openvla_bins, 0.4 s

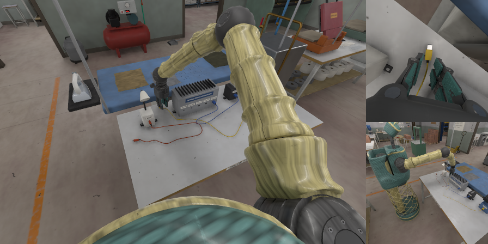R -136 -118 1049, -5 62 78, 74 -50 44, 27. Base. Head -26 47. Camera 737, 0 -68 -73

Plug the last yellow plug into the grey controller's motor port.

128 141 145 120 128 125 62 128 128 128 128 128
